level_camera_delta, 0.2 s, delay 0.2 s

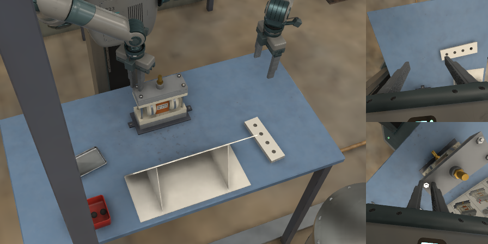R -120 1340 1142, 0 100 0, 88 0 -48, 22. L 344 1301 1224, 0 100 0, 36 0 -93, 98. Base. Camera 2420, 3 81 59, 100 -3 0

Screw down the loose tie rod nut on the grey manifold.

R499500501500432500500 L500500501 B500500500
